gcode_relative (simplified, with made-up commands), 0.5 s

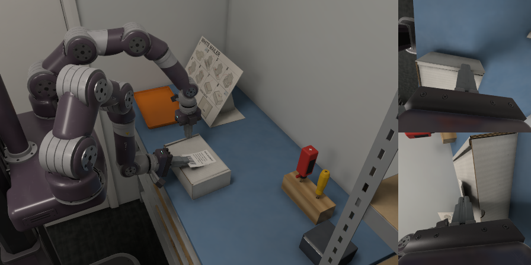R 434 -23 102, 95 0 -31, -31 0 -95, 0. L 518 124 92, -1 0 -100, 100 3 -1, 0. Base. Camera 60 -840 956, 36 69 -63, 89 -46 1

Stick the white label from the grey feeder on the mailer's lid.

T1 G91 G1 X-3.5 Y-0.1 Z0.9 A-0.2 B1.0 C-0.1 S12.4
T2 G91 G1 X-0.5 Y-0.6 Z-3.6
